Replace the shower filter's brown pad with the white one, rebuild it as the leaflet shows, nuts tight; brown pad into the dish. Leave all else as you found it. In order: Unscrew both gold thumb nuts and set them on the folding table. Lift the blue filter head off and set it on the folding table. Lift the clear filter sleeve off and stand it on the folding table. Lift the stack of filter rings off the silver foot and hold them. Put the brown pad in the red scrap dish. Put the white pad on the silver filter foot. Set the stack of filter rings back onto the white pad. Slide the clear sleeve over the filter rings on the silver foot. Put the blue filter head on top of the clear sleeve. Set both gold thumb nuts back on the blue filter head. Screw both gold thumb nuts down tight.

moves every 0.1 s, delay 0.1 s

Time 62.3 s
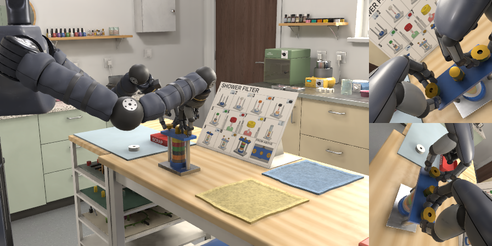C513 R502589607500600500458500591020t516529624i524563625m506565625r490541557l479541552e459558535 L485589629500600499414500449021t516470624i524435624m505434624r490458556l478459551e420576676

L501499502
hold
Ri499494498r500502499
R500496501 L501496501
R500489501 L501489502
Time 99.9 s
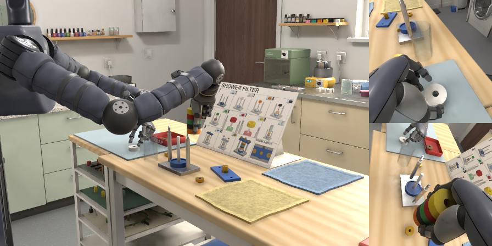C513 R507580583486599499491500600035t516521624i524571625m507571625r490543556l478542551e457557519 L448618674458585467439500579032t515486624i515421625m506457574r490460566l478461560e382552724

L499511498
L499511499t500496500i500504500
L500507499t500495500i500505500
L500502500i500505500
Lt500501500i500505500
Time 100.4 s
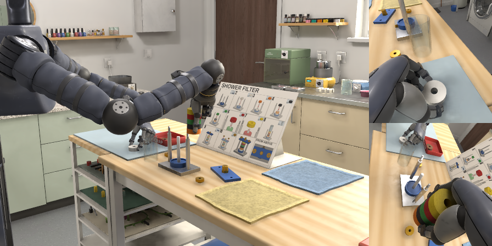C513 R507580583486599499491500600035t516521624i524571625m507571625r490543556l478542551e457557519 L447622674458585467439500579028t515483624i515424625m506457574r490460566l478461560e383554723

Lt500494499i501506499r500500499l500500499
Lt501486498i502513498m500500497r500500497l501500498
Lt501478496i502518496l501499497
Rt506541484i496477492 Lm500500497r500500497
L500498500t501479496i502520495m500500497r500500497l501500497
L500491500m500500497r500500497l500500498
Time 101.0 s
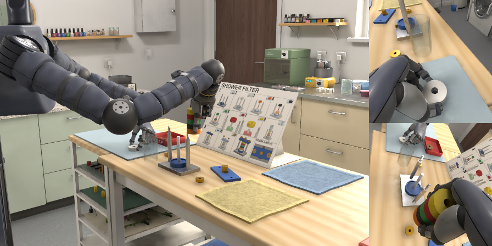C513 R507580583486599499491500600035t516521624i524571625m507571625r490543556l478542551e457557519 L447622674458585467439500579024t515481624i515426625m506457571r490459563l479460557e383554723

L500481500t501483497i502517497m500500497r500500497l500500498e498489505
L500471500t501489498i502511498m500500497r500499497l500500498e496482508
L499464499t501491499i502509499m500500497l500499498e495482508
Rt502542483 L499461499m500500497r500499497l500499498
L500460500m500500497l500499498
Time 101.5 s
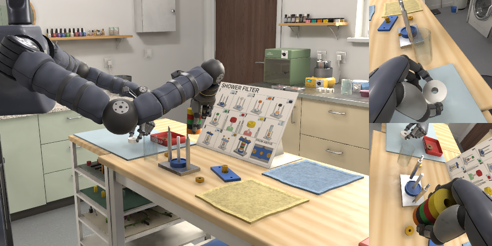C513 R507580583486599499491500600035t519520624i522571625m506570625r490543556l478542551e457557519 L447611674458585467439500579025t515481624i515426625m507456566r490459559l479460553e381548726

L501461499500500501500i500510498m500499498r500499498
L503461497
Rt502541483 L506463492
L510466487
L516473481
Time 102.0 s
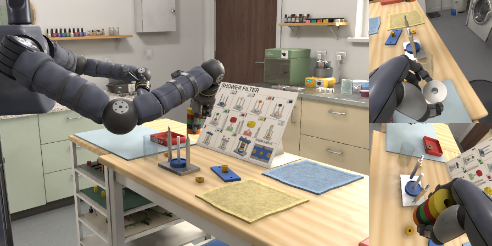C513 R507580583486599499491500600035t518520624i522571625m506571625r490543556l478542551e457557519 L449590672458585468439500579026t515482625i514426625m507456563r490458556l478459551e380541728

L521480476
Rt502541484 L524488472
L525494471e529504489
L525498470
L525499470
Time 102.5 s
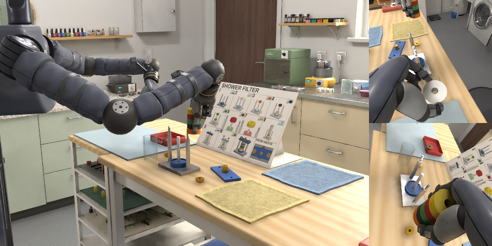C513 R507580583486599499491500600035t517520624i522571625m506571625r490543556l478542551e457557519 L460581660458585467439500579026t515482625i514426625m507456563r490458556l478459551e393543724

L525500470
L526499470
L525499470
Rt501541484i499477493 L525499470
L525498471
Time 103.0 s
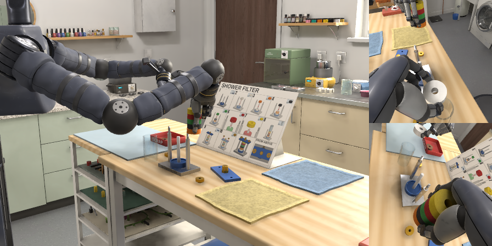C513 R507580583486599499491500600035t516520624i522571625m506571625r490543556l478542551e457557519 L473580644457584467439500579026t515482625i514426625m507456563r490458556l478459551e410546714

L525499470t501489498m500499499r499499500l500499500e527498477
L525499470
Rt506541484i496478493 L525499470
L524501471t500487498i502512498
Rt508541484 L522504473t500485497i502515497
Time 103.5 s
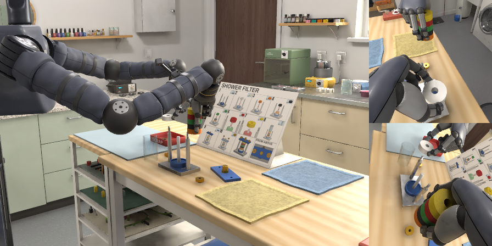C513 R507580583486599499491500600035t512521624i525570625m507572626r490543556l478542551e457557519 L487580628457584467439500579026t515481624i514426625m506455562r490457556l478458551e424546700

L516514481t500483497i502517497
L510524489t501481496i502519496
L504526496t502479495i503520495
Rt508541484i496478492 L501521499t501486497i502514497
L499513500t501491499i502509499r500500499l500500499
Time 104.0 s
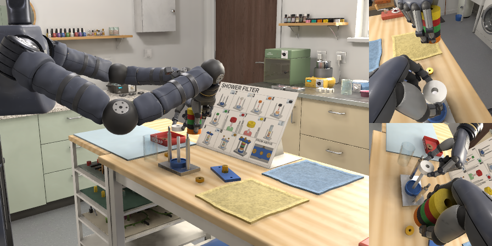C513 R507580583486599499491500600035t513521624i525570625m507572626r490543556l478542551e457557519 L495588619457584468439500579025t515481624i514427625m506455562r490457556l478458551e431549689

hold
hold
Li501509498l501500500
hold
L500500501
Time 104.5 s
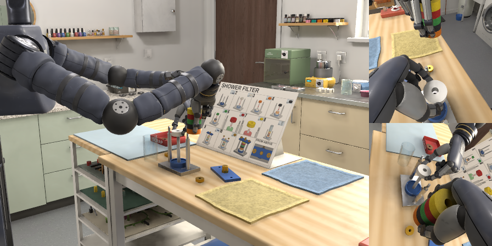C513 R507580583486599499491500600035t516521624i523571625m507571625r490543556l478542551e457557519 L494592619458585467439500579026t515481625i515426626m506455562r490457555l478458550e430551689

L501501501
L501503500
L500505500
L499507500
L499508500e500500500
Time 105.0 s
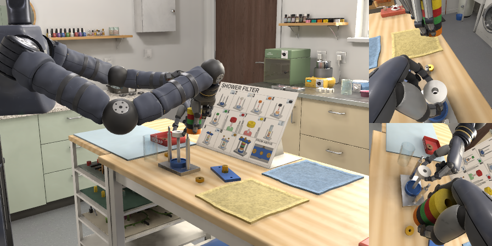C513 R507580583486599499491500600035t516521624i523571625m507571625r490543556l478542551e457557519 L495593619458585467439500579026t515481625i515426625m506455562r490457555l478458550e430552688

L500514500
L500521501
L499529500
L500532500
L500533500
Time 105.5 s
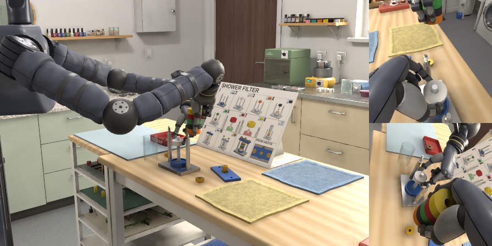C513 R507580583486599499491500600035t516521624i523571625m507571625r490543556l478542551e457557519 L495602619458585467439500579026t515481625i515426625m506455562r490457555l478458550e430555686

L500530500
L499523500t502491499
L499516500t501493499i500507499
L499508500t500498500i500502500
L499503500500501499500t499501500i500499500
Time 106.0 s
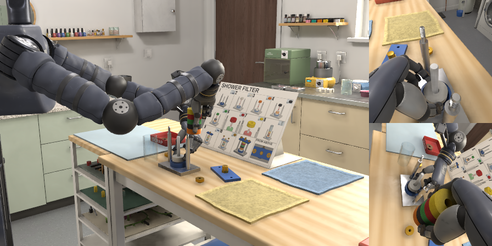C513 R507580583486599499491500600035t516521624i523571625m507571625r490543556l478542551e457557519 L495616619458584467439500579025t516481625i515426625m506455562r490457555l478458550e429561680

Lt499502500i501498500
L499500500t499504500i501497500
L499490500i500498500
L500478501i500498500e501489511
L500461501500500500500m500501504r500501504l500501503e503482516
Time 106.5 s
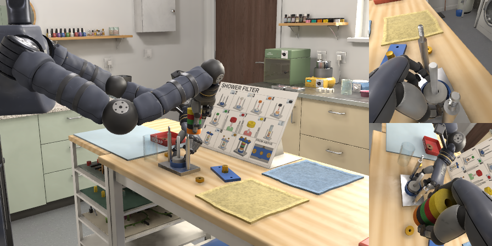C513 R507580583486599499491500600035t516521624i523571625m507571625r490543556l478542551e457557519 L495616619458585468439500579030t516484625i515423625m506455562r490457555l478458550e429560681

L499449500m500501506
L499444499m500500506r500502507l501502506
L500445500500499500500m500500506r500501504l501501503
L496451503501496499500m500501505r500500502
L492461507503493498500t500504500i500496500m500501504r500500502l500500502e491480526
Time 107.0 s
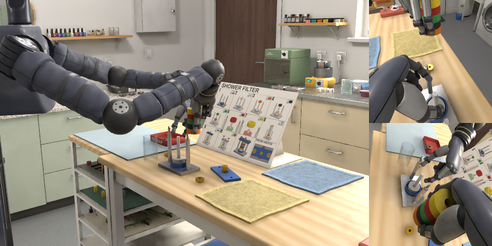C513 R507580583486599499491500600035t516521624i523571625m507571625r490543556l478542551e457557519 L495590619459585468439500579032t515485625i515422625m506455569r490459562l479460556e431550689

L488477510504488496500t500509500i500490500m500501503r500501503
L484491512505485495500
L482499513505483495500r500500502l500500502
R499499501t503541484 L483500513506483495500
R497499508 L483500512507483495500
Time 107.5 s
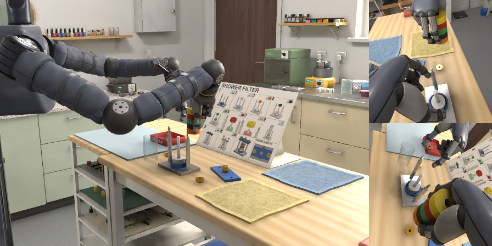C513 R507580583486599499491500600035t516521624i523571625m507571625r490543556l478542551e457557519 L489580624473590467422500563044t515493625i515412625m506457574r490460565l478460558e421543705

R493499517 L483499512507483495500l501501501
R489499526 L483500512507483496500
R486498533 L484500513507483497500
R485498536 L484501512508484498500
R486498536 L484501512508483498500
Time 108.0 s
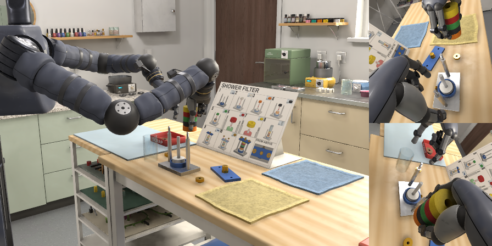C513 R503580593486599499491500600035t515521624i523571625m507571625r490543556l478542551e458558524 L481580631490596473407500536045t515494625i515412625m506457574r490460566l479461560e411539715

R486499535 L484501512508483498500
R486499535500501500500 L484500511508483499500
R486501534 L484500511509483500500
R487506531 L485501511509483500500
R491514521 L485504511509483501500e508498495
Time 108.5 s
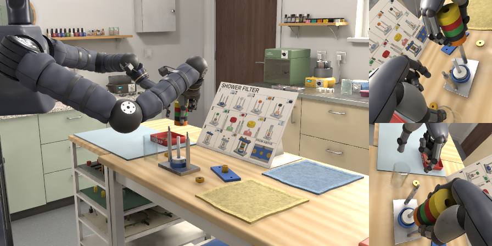C513 R496580612486599498492501600035t515521624i523571625m507571625r490543556l478542551e458560534 L473580638499599486400500505045t515494625i515412625m506457574r490460566l479461560e409539717

R496522510 L486509511508484501500
R499523503 L489523508507487501500
R499520500t506541484i498478493 L491536505505491501500
R500511500 L495537503503495501500
L498530502
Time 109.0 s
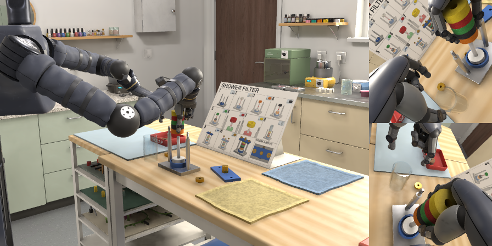C513 R493590618486599499492500600035t515521624i524571625m507571625r490543556l478542551e456564538 L466590643501600499402500480045t515494625i515412625m506457574r490460566l479461560e410543714

L499517501
hold
hold
L500499499
hold
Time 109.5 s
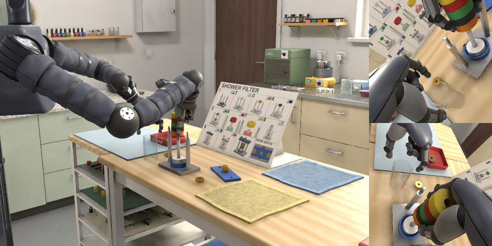C513 R493591618486599499492500600035t516521624i525571625m507571625r490543556l478542551e456564538 L466598644500600500402500478045t515494625i515412625m506457574r490460566l479461560e409547714

Lt500502500i501497500m499500504
Lt500507500i503491501m499495522
Lt500513500i506486500m498473543
Lt500515498i506488499m500448544
Lt500511498i505492498m499445526
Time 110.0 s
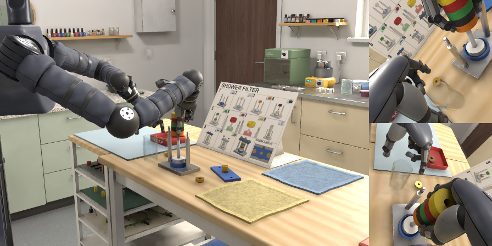C513 R493591618486599499492500600035t516521624i525571625m507571625r490543556l478542551e456564538 L466598644500600500402500478068t515505625i520399626m504443610r490460566l479461560e409547714

Lm502463507
Lm502483500
hold
Lt500496501i501504500m501505499
R500500500501500498500 Lt500488501i501511500m500512499
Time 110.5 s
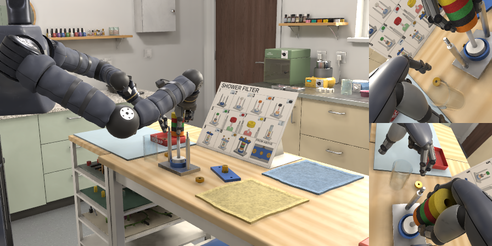C513 R494591618486599499492500600035t516521624i525571625m507571625r490543556l478542551e456564538 L466598644500600500402500478096t515512623i523397625m507394626r490460566l479461560e409547714

R501501500502500497500 Lt500487501m500512500
R501503500501500497500 L500500500500501500500t500487500i500506498m500512500
R500504500 Lt500495500i500502499m500506500
R500506500500500500500 Lm500501500
R500507500 Lt500493500i500506500m500502500l500500499
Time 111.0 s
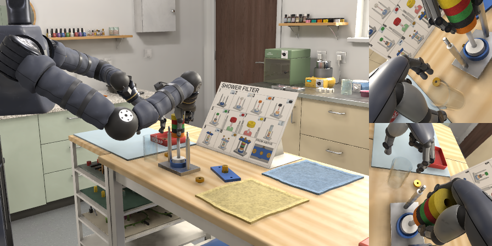C513 R494593618490599500492499600035t516521624i525571625m507571625r490543556l478542551e455566537 L466598644500600500402500479072t515496624i524409625m507411625r490460566l479461560e409547714

R500509500 Lt499498500i500503500
R500514500 Lt500492500i500504500m500505500r500500499
R499522499 L500505500t500502500i500500501m500501500r500500501
R499528500 L501512500500499500500t500502500m500499500r500500501e501502498
R500529500 L501517499i500499500
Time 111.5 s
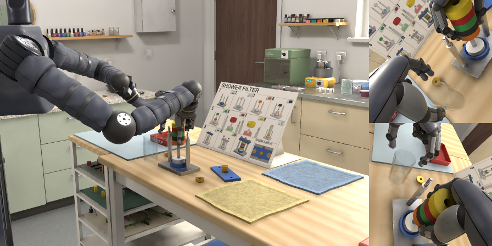C513 R494601618489599500492499600035t516521624i525571625m507571625r490543556l478542551e453568537 L466599644500600500402500479064t515492624i524413626m506413625r490460566l479461559e409547714

R500527500 L501518499t500496500i500503499m500505500
R500521500 L500512500m500505500
R499515500t504532490i497483495m499484494 L499504500t500495500i500505500m500505500
R499507500t501511498i499494499m499494499 Lt500496500i500506500m500505500
R500502500t500499500i500501500m500501500 Lt500496500i500506500m500505500
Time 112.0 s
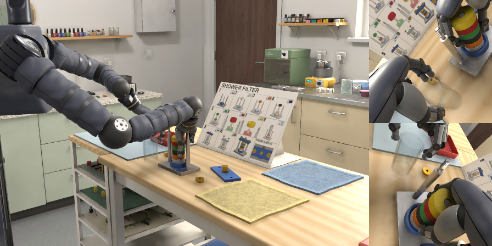C513 R494613618489599500492499600036t516520624i525571625m507571625r490543556l478542551e450572538 L466605644500600500402500478057t515489624i524417625m506418625r490460566l479461559e409549713

R500500500500501500500t500498500i500502500m500502500 Lt500496500i500505500m500505500
R500499500t500498500i500503500m501504500 Lt500501500i500505500m500500501
R500492499t500497500i500504500m500504500 Lt500495500i500501500m500501500r500500499
R500482499t500490500i500511500m500511500r500498504l500498504 Lt500487499i499504500m500505499r500500497l500499498
R500468500t499492500i499508500m499508500r500499503l500499503e509488495 Lt501478497i499507499m500509497l501500497
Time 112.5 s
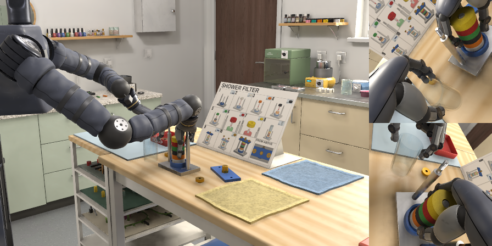C513 R494611618489599500493499600045t516516625i525576625m507576626r490543556l478542551e450572538 L466605644500600500402500478052t515488625i524422625m506421626r490460566l479461559e409549713

R500457501t499496500r500498507l501498506 Li499509499m500509498r500500497l501499497
R500450500r500500504l501500503 Lt502479496i499512498m500512497r500500497l501499498
R500448499r500500504l500500503 L500498500r500500497l501499498
R501453499t500501500r500500502l500500502 L500491500r500500497l500500498
R504462499500501500500r500500502 L500482500m499511498r500500497l500500498
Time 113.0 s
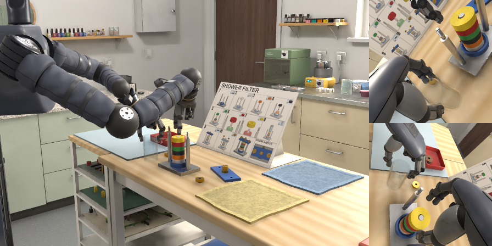C513 R494587618490599500493499600058t515510625i524582625m506583626r490541563l478540557e456564536 L466605644500600500402500478049t515486624i524422625m507422625r490460561l479460555e409549713

R511477495500505499500 L500472500
R520491491500510499500t500504500i500496500m500495500r500499502l501499502 L500465500i499511499r500499497l500499498
R530503486500514498500t500511500i500490500m500489500 L500462499e508481501
R536508483499517497500t500510499i499495500m500495499r500499500l501500500 L500461499
R540510481499519497500t500501500i500498500m500497500r500500501l500501500 L500461499r500499499l500499499
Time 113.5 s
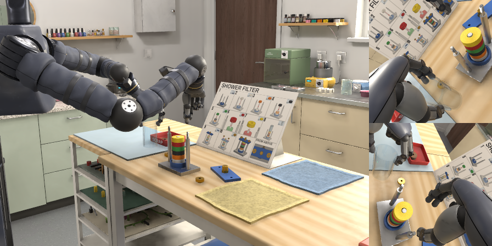C513 R504580614492600501509499600044t515517625i524576626m506576626r490540566l479539560e459559535 L466588644500600500402500478049t516486624i524422625m506422626r490459557l479459552e411543714

R540510481499519497500t500501500i500498500m500498500r500501500l500501500 L500462500
R540510482499519496500t501516496i499489498m500489497r500500498l500500499 L501462499
R540511482499518496500t500502500i500497500m500497500r500500499l500499500 L503462497t501479496r499499499
R537514483499517497500t500508499i500495499m500495499 L508465492e516481490
R532520485498515497500t499494502i501504501m500504501r500500501 L514469487e520482486
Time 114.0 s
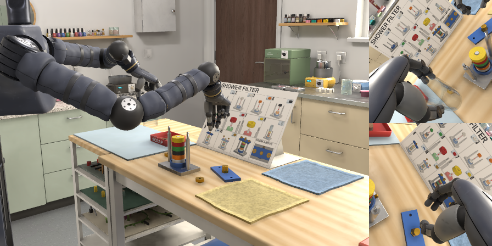C513 R526586604497600501542500591029t516526623i523570625m506569625r490540565l479539559e460557532 L467568643500600500402500478049t515486624i524422625m506422626r490458556l478458551e415534714

R522532490499511498500 L521477481e524485481
R511544495499506498500 L525485477e526493475
R504550498i500501500 L527493475e525495474
R501546500 L528497474e523497473
R499536500 L528500474
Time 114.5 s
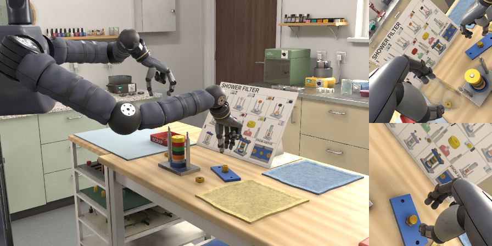C513 R534606600500600500554500584035t515522625i524572625m506572625r490540566l479539559e458561535 L479559632500600500402500478049t515486624i524422625m506422626r490458556l478458551e427528703

R499524501 L527501475
R499512500 L525504476
R500504500 L523508478
R500500500 L516518485
L508526493t500479497r500499500
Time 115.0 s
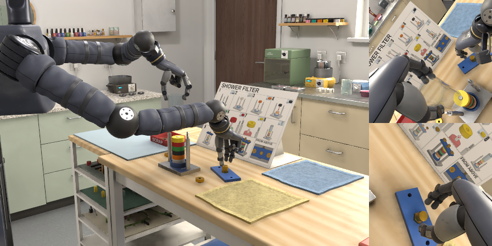C513 R534615600500600500554500584036t515522625i524572625m506572625r490540566l479539559e456564537 L493562619500600500402500478049t515486624i524422625m506422626r490458556l478458551e437528688

L502527498
L500521501e498508501
L499511501
L499504500
hold
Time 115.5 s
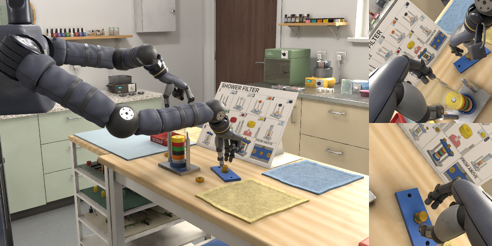C513 R534614600500600500554500584036t515522625i524572625m506572625r490540566l479539559e456564537 L494572618500600500402500478049t514486624i524422625m506422626r490457556l478458551e437533687

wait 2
Rt500496500i499505501m500496498
Rt500486501i497516502m499483488
Rt500475500i494526500m499472468
Rt500472499i493525498m500478459
Rt501479497i495517496m501490465
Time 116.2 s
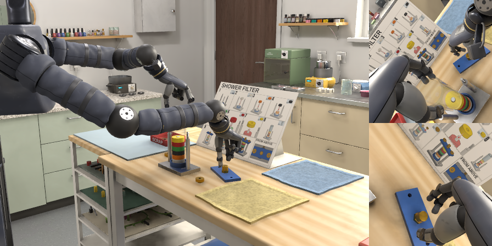C513 R534614600500600500554500584048t515509626i521589627m505554610r490540566l479539559e456564537 L494572618500600500402500478049t514486624i524422625m506422626r490457556l478458551e437533687

Ri497508498m501498484
Rm500499494
Rt500499500m500500497
hold
hold
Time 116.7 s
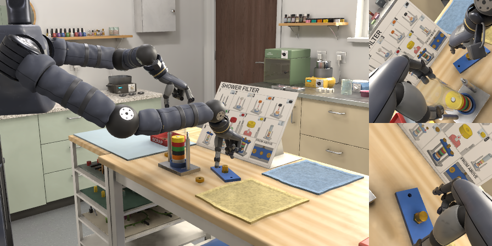C513 R534614600500600500554500584071t515488623i515604624m506543575r490540566l479539559e456564537 L494572618500600500402500478049t514486624i524422625m506422626r490457556l478458551e437533687

hold
Rt500505501i500498500 L499500499
Rt500514501i500490501 L499501499499500499500
Rt500515501i500488501 L499503499
Rt500513500i500490499 L499505500t502479496m501510497
R500500500500501500500t500512500i500491499 L499506500
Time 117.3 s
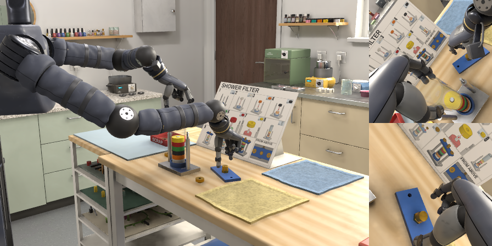C513 R534614600500600500554500584051t515502624i515592626m506543574r490540566l479539559e456564537 L494573618501600499402501478049t514486624i524422625m506422626r490457556l478458551e437534687

Rt500513500i500489500 L500506500
Rt500513500i500487500 L500506500
Rt500510500i500488500 L499507500
Rt500503500i500496500 L499511500
Rt500499500i500498500 L500515500
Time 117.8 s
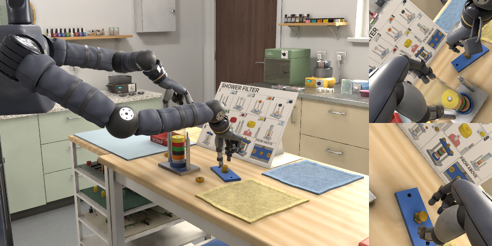C513 R534615600500600500555500584025t515519624i515575625m506543574r490540566l479539559e456564537 L494577618501600499402501478049t515486624i524422625m507422625r490457556l478458551e436536687

Rt500498500 L500522500
Rt500506499i500492499m500500499r500500499l500501499 L500529500
Rt500503500i500497500m501500500r500500501l501500500 L499531500t503479497i498511498m499510498e497513499
Rt500506499i500495499m500500499r499500500 L499527500e497511499
Rt501512498i501489498m500500497r500501498l500500498 L500521500e498508499
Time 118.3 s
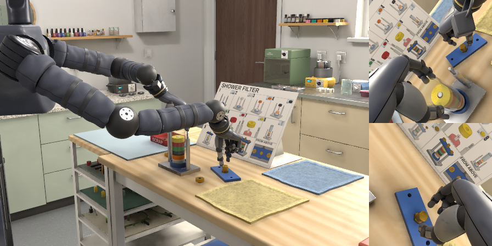C513 R534615600500600500555500584020t515522624i515571625m507543574r490540566l479539559e456564537 L494591618501600499402501478049t515486624i524422625m507422625r490457556l478458551e435542687

Rt500499500i500502500m500500501r500501500l500500501 L500515500e498507499
Ri499505501m500500502r500500501l500500501 L500508500
hold
hold
L499499500
hold
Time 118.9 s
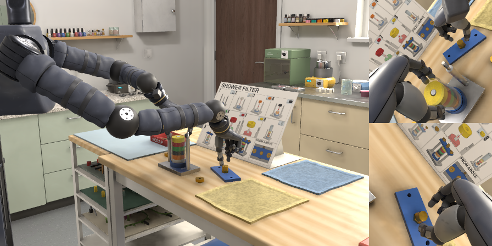C513 R534615600500600500555500584021t515521624i515572625m506543574r490540566l479539560e456564537 L494596618501600499402501478049t516487624i523422625m506423625r490457556l478458551e434545687

Lt500478496
L500499499
hold
L500500499
L500503500
L500505500
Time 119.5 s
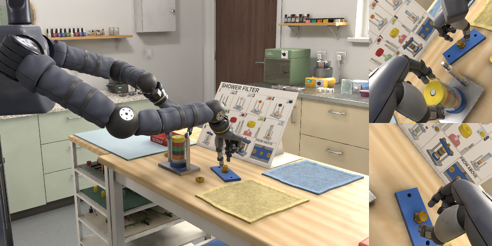C513 R534615600500600500555500584021t515521624i515572625m506543574r490540566l479539560e456564537 L494596618501600499402501478049t515486624i523422625m506422625r490457556l478458551e434545686

L499506500
L499505500
L499504500
hold
hold
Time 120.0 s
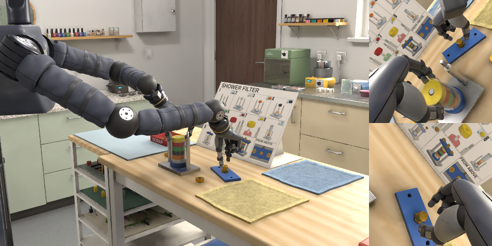C513 R534614600500600500555500584021t515521624i515572625m506543574r490540566l479539560e456564537 L494598618501600499402501478049t515486624i523422625m506422625r490457556l478458551e434546686

L500494500
L500484500
L500471500
L499463500e505481502
L500459500e506478501
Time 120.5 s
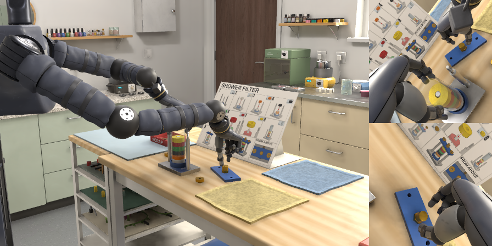C513 R534615600500600500555500584021t515521624i515572625m506543574r490540566l479539560e456564537 L494590618501600499402501478049t515486624i523422625m506422626r490457556l478458551e434544687

L500461499e506478500
L500467499
L500475500
L500486500
hold
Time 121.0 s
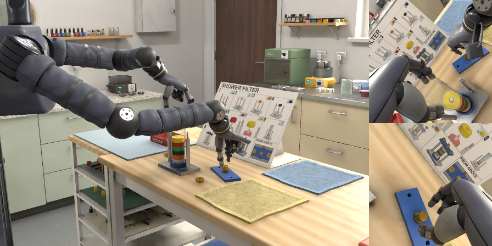C513 R534615600500600500555500584021t515521624i515572625m506543574r490540566l479539560e456564537 L494573618501600499402501478049t515486624i523422625m506422626r490457556l478458551e437534687

hold
hold
L500500500501500500500
L499501500
L499503500
L499506501
